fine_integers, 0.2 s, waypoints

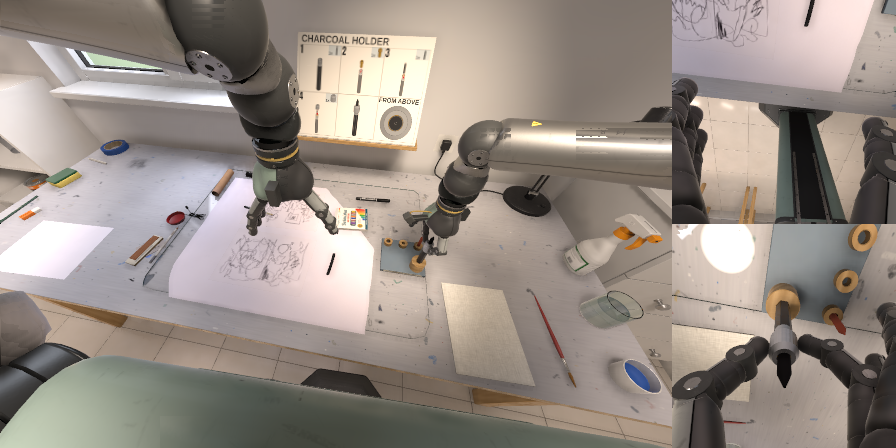R 515 -198 137, 1 -2 -100, 97 23 0, 22, tips 0 -21 145, 23 78 145, 0 19 146, -23 77 145. L 392 126 322, 0 0 -100, 0 -100 0, 126, tips 0 76 145, 23 -74 147, 0 -74 147, -23 -74 147. Base. Camera 131 10 651, 63 8 -77, 13 -99 0
51505,-19842,13746,19397,24495,-117,2211,0,-2105,14460,2303,7818,14509,0,1876,14625,-2303,7733,14514,39152,12577,32212,-31414,-18,31,12610,0,7574,14486,2303,-7403,14656,0,-7403,14656,-2303,-7403,14656,0,0,0

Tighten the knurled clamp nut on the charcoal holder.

51553,-19836,13793,14242,27807,-257,2680,0,-2367,14457,2303,7852,14459,0,2072,14638,-2303,7821,14498,39179,12617,32199,-31415,-18,17,12610,0,7574,14486,2303,-7403,14656,0,-7403,14656,-2303,-7403,14656,11,28,-1
